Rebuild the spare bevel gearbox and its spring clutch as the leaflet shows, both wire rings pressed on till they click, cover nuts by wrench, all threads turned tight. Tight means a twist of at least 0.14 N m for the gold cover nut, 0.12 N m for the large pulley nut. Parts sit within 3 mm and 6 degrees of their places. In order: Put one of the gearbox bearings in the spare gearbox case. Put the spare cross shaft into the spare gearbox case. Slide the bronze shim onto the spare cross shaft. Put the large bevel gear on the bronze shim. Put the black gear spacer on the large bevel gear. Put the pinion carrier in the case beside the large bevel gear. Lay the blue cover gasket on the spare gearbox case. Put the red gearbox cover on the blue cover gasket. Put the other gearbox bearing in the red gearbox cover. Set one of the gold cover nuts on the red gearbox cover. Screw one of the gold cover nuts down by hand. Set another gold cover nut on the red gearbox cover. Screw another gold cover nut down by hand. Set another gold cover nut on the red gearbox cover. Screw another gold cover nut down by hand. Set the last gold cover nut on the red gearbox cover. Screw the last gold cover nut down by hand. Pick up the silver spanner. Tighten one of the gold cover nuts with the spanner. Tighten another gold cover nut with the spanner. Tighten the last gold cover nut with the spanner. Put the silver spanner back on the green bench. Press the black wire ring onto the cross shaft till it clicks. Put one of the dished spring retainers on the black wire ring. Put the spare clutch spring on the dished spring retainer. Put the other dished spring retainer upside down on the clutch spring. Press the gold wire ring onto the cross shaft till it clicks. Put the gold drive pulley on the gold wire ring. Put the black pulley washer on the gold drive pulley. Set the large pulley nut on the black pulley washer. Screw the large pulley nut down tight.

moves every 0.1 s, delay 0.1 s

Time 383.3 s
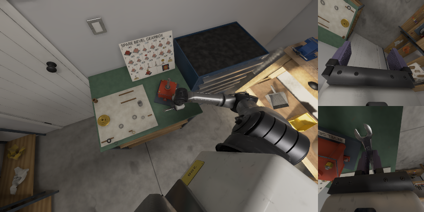C568 R534688315497600500527501404014e616631298 L373553221500600500429500430094e412507149 E455568

R512527489500502500500
R506522495
R502518498
R500514500
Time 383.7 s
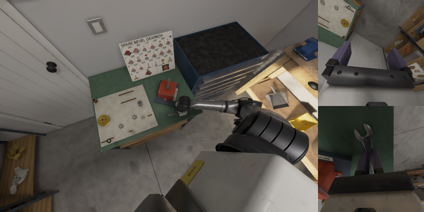C568 R539699311497600500525501403014e617633293 L373553221500600500429500430094e412507149 E455568

R500511501
R500506500
R500502500
hold
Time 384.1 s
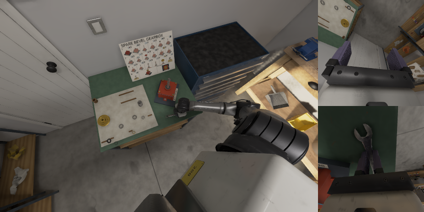C568 R539703311498600500525501403014e617634293 L373553221500600500429500430094e412507149 E455568

hold
R499500500500500500514
hold
hold
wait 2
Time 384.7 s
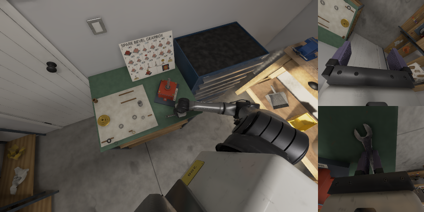C568 R539703311498600500525501403020e616635293 L373553221500600500429500430094e412507149 E455568

hold
hold
hold
R499488499500498500500
R495476497500494500508
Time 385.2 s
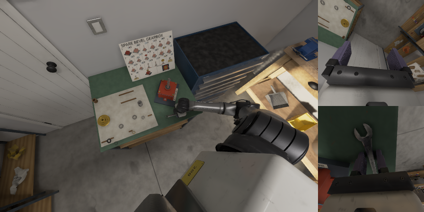C568 R539703311498600500525501403028e617634293 L373553221500600500429500430094e412507149 E455568

R487477494501484499500
R480486489501474498500
R475492486501469497500
R475494486502469498500
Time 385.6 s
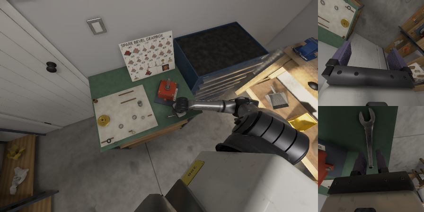C568 R533694308499600501551501414032e611634298 L373553221500600500429500430094e411507149 E455568

R475495487502469498500
R476496486502469498500
R475496486502469498500
R475496486502469499500
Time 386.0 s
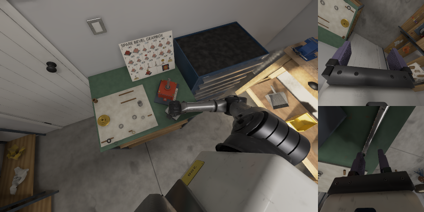C568 R522692302501600505583501445036e602638302 L373553221500600500429500430094e412507149 E455568

R475496486502469499500
R475496486503469499500
R474496486503469499500
R474496486502469500500
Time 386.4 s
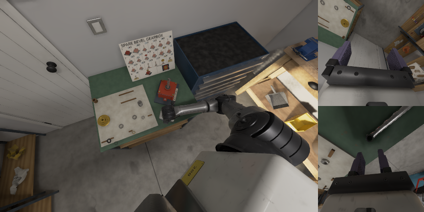C568 R512691296500600509599501487036e591640306 L373553221500600500429500430094e412507149 E455568

R474496487502469500500
R474497486503469501500
R474497486503469501500e474499510
R474497486502469501500
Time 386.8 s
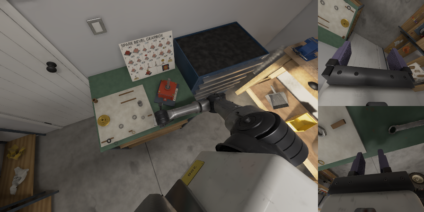C568 R501689290495599512595501532036e580641309 L373553221500600500429500430094e412507149 E455568

R474496486502469501500
R474497485502468502500
R474497485502468502500
R474497486502469502500
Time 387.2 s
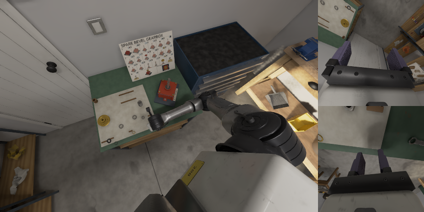C568 R490688284488599511571500571036e569640312 L373553221500600500429500430094e412507149 E455568

R474497485501469502500
R474498485501469503500
R474498485501469503500
R475498485501469503500
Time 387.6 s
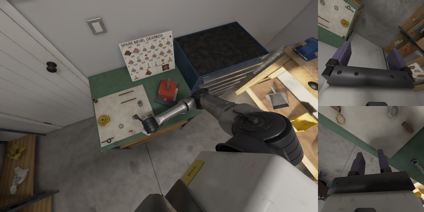C568 R479687279481598507533500595036e558638314 L373553221500600500429500430094e412507149 E455568

R475497485500469503500
R475497485500469503500
R475498484500469503500
R475499484499469503500
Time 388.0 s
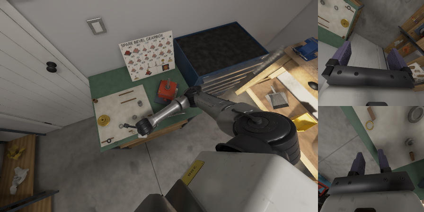C568 R468686272476597497488500599036e547635316 L373553221500600500429500430094e412507149 E455568

R475499484499469502500
R475498485499468502500
R475498484498468503500
R476498484498469503500
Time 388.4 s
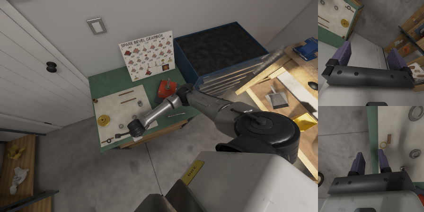C568 R458686265477596485445500584036e535631316 L373553221500600500429500430094e412507149 E455568

R477499484498469502500
R476499484498469502500
R476499484498469502500
R477499484498469502500
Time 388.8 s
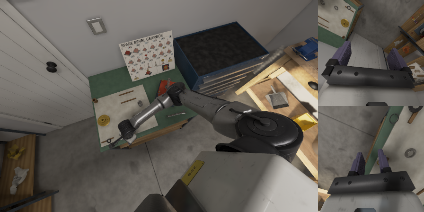C568 R448686259483595473414500551036e522626313 L373553221500600500429500430094e412507149 E455568

R477499484497468501500
R477499485497468501500
R477499486497469501500
R478500486497469501500
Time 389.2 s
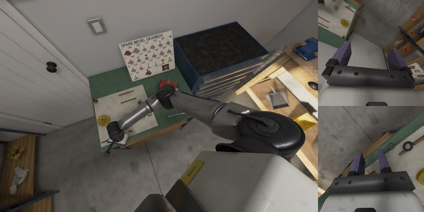C568 R438685252496593464400499508036e508622305 L373553221500600500429500430094e412507149 E455568

R478502487498470501500
R480504489498473501500
R485510496499482500500
R492515503499491500500
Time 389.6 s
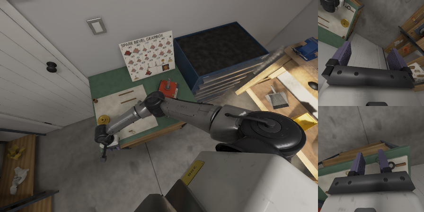C568 R429686247511592462405498468036e496619293 L373553221500600500429500430094e412507149 E455568

R497512505
hold
hold
hold
